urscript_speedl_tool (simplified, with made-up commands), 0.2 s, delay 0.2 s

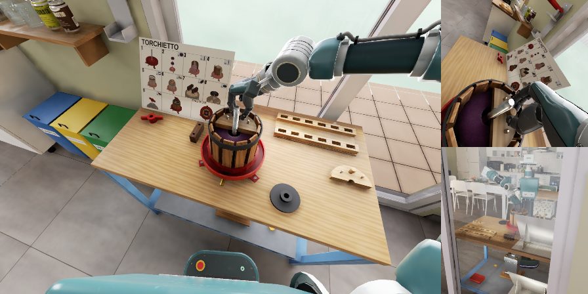R 57 370 392, -3 100 -3, -70 0 72, 13, tips 15 31 124, 24 59 126, 6 59 126, -10 43 56, -22 42 51. Base. Camera 574, 0 81 58, 100 0 0

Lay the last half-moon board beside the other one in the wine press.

speedl(in_tool([0.002, -0.009, -0.159, 0.00, 0.01, -0.05]), a=5)
rq_move(169)
set_thumb([0.000, -0.031, 0.000])
set_index([0.000, 0.048, -0.001])
set_middle([0.000, 0.043, -0.001])
set_ring([0.003, -0.002, 0.018])
set_little([-0.002, -0.003, 0.015])
set_base([0.000, 0.000, 0.00])
